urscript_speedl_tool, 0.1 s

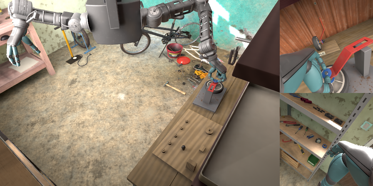R -562 479 757, 12 99 -8, -49 -1 -87, 96, tips 15 -12 123, 21 106 124, 4 106 125, -13 107 122. L 421 787 866, -8 98 -19, -83 4 55, 12, tips 18 -28 107, 18 -64 108, 6 -44 66, -10 -42 58. Base. Camera 882, -4 70 71, 100 6 0

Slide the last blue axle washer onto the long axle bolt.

speedl(in_tool([0.000, 0.000, 0.000, 0.00, 0.00, 0.00]), a=5) # right
rq_move(0) # right
set_thumb([0.000, 0.000, 0.000]) # right
set_index([0.000, 0.000, 0.000]) # right
set_middle([0.000, 0.000, 0.000]) # right
set_ring([0.000, 0.000, 0.000]) # right
speedl(in_tool([-0.003, 0.001, 0.011, 0.00, 0.00, 0.00]), a=5) # left
rq_move(233) # left
set_thumb([0.000, 0.000, 0.000]) # left
set_index([0.000, 0.000, 0.000]) # left
set_middle([0.000, 0.000, 0.000]) # left
set_ring([0.000, 0.000, 0.000]) # left
set_base([0.000, 0.000, 0.00])
